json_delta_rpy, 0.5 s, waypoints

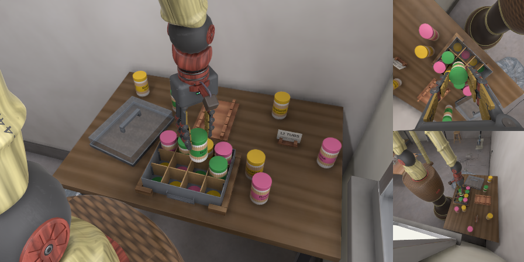R 455 121 182, 0 0 -100, -91 41 0, 47. Base. Camera 46 -237 766, 52 45 -72, 63 -78 -4

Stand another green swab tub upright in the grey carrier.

{"arm": {"position": {"x": 0.3, "y": 0.9, "z": -34.3}, "rotation": {"roll": 0.1, "pitch": 0.0, "yaw": 0.0}, "grip": 0.34}, "base": {"forward": 0.2, "left": 0.1, "turn_left": 0.0}}
